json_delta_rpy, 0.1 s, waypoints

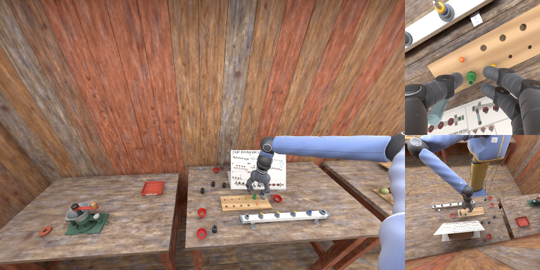R 631 -501 124, -1 0 -100, 66 75 -1, 28, tips 0 -26 177, 15 25 178, -15 24 178. Base. Camera 144 -31 882, 85 -20 -50, -23 -97 0

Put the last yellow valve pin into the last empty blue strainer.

{"arm": {"position": {"x": 25.9, "y": 28.6, "z": -39.4}, "rotation": {"roll": -0.1, "pitch": -0.4, "yaw": 1.0}, "grip": 0.19, "thumb": {"thumb_x": 0.0, "thumb_y": -0.6, "thumb_z": -0.1}, "index": {"index_x": 0.0, "index_y": 0.1, "index_z": -0.1}, "middle": {"middle_x": 0.0, "middle_y": 0.0, "middle_z": -0.1}}, "base": {"forward": 0.1, "left": 0.0, "turn_left": 0.0}}
